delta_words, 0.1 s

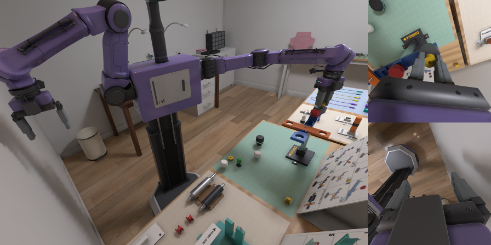R -478 284 476, 0 100 0, -88 0 -48, 94. L 611 416 737, -2 100 -2, 99 2 14, 24. Base. Camera 682, -5 53 85, 100 10 0

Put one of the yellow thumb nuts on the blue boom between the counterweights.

R right 0 L left 1 down 1 near 1 tipnear 1 cw 36 tipright 1 close 23
